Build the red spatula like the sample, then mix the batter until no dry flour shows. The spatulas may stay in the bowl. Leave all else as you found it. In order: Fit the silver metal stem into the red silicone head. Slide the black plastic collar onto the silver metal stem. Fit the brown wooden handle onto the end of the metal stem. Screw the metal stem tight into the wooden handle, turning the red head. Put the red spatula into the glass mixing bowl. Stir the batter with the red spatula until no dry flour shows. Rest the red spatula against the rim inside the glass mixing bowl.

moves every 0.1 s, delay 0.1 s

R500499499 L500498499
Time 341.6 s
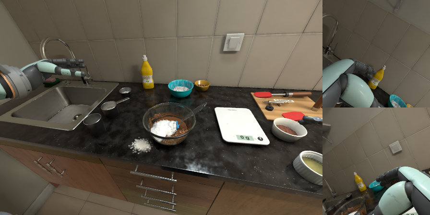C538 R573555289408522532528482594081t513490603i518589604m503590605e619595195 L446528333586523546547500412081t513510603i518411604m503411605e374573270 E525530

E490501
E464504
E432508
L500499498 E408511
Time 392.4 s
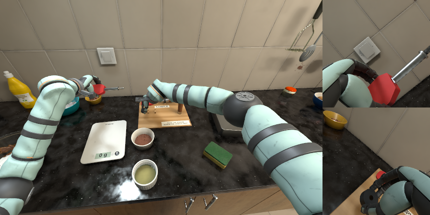C539 R481607380474597495477499597025t514521605i520560607m504557606e555553313 L430576375512585552509551415046t508489604i518431605m503430605e405595277 E494533

R501480497496505518500
R500481497496505517500
R499482496496505517500
R498483496496505518500
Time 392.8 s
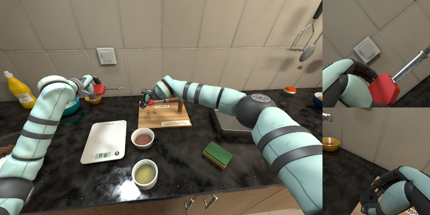C539 R480598379449586493485499599025t514521605i520560607m504557606e564554313 L430576375512585552509551415046t508489604i518431605m503430605e405595277 E494533

R498484496496505518500
R498483495497504517500
R498483495497504517500
R497484495496505517500
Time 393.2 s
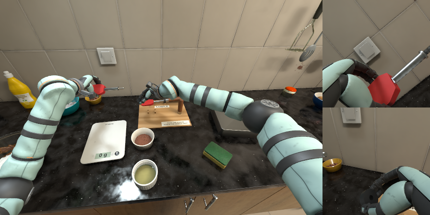C539 R478591378428569493492502600025t514521605i520560607m504557606e570559312 L430576375512585552509551415046t508489604i518431605m503430605e405594277 E494533

R497484495496505517500
R497483495496505518500
R496483495496505518500
R496484495497505517500
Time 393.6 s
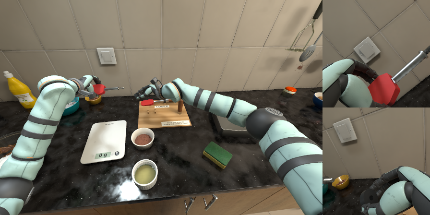C539 R476583376412547495498507600025t514521605i520560607m504557606e574565310 L430576375512585552509551415046t508489604i518431605m503430605e405594277 E494533

R496484494497505517500
R495484494496505518500
R493485495497504517500
R488489496498503512500
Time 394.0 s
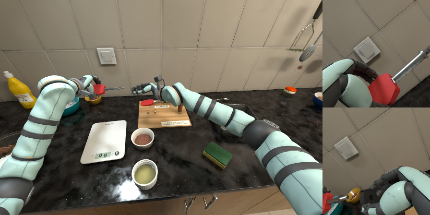C539 R473576375403522500503513599025t514521605i520560607m504557606e574575308 L430576375512585552509551415046t508489604i518431605m503430605e405594277 E494533

R483494497498502507500
R486498498
R491499499500501501500
hold
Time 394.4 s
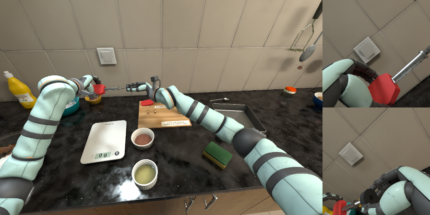C539 R467573374401510503504517599025t514521605i520560607m504557606e568581307 L430576375512585552509551415046t508489604i518431605m503430605e405594277 E494533

hold
hold
hold
R499499498501500501500
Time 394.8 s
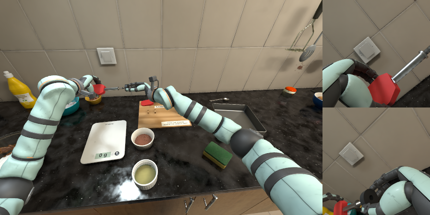C539 R466573374401510503505516599025t514521605i520560607m504557606e567581307 L430576375512585552509551415046t508489604i518431605m503430605e405594277 E494533

R498499498
R497499499500501501500
R496499499
R495499498500501501500
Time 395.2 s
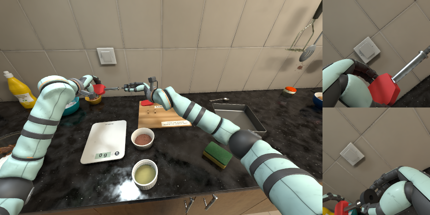C539 R465573374400509504505516599025t514521605i520560607m504557606e565582307 L430576375512585552509551415046t508489604i518431605m503430605e405594277 E494533

R496499498
R498499498
R499498498
hold
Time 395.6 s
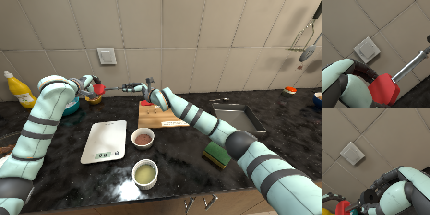C539 R463573374400508505506516599025t514521605i520560607m504557606e563583306 L430576375512585552509551415046t508489604i518431605m503430605e405594277 E494533

R500498499
hold
hold
R500499498
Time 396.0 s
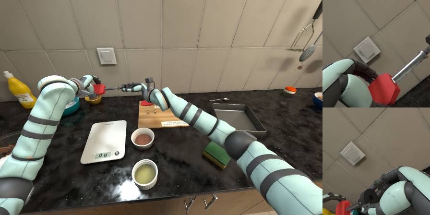C539 R463573374400508505506516599025t514521605i520560607m504557606e563583306 L430576375512585552509551415046t508489604i518431605m503430605e405594277 E494533

R498499498
R496499499
R494499499
R493499498
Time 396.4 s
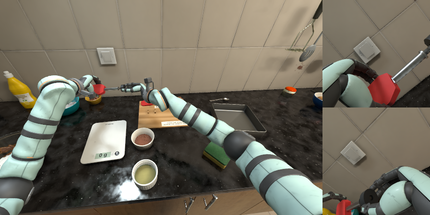C539 R461574375400508505506516599025t514521605i520560607m504557606e561583306 L430576375512585552509551415046t508489604i518431605m503430605e405594277 E494533

R493498498
R495498499
R498499499
hold
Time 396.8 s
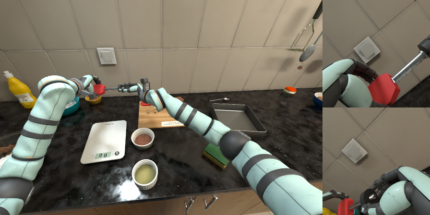C539 R458574375400508505506516599025t514521605i520560607m504557606e559583306 L430576375512585552509551415046t508489604i518431605m503430605e405594277 E494533

hold
hold
R500498498t499502500i500497500m500498500
Rt499500500i500499500m500499500
Rt500499500i500501500m500501500
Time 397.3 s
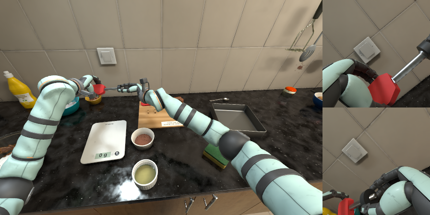C539 R458574375400508505506516599026t514521606i520560607m504558607e558583306 L430576375512585552509551415046t508489604i518431605m503430605e405595277 E494533

Rt500499500i500502500m500502500
Rt501499499i500503499m500502499
Rt500498499i500503499m500503499
Rt500494499i499506499m500507499
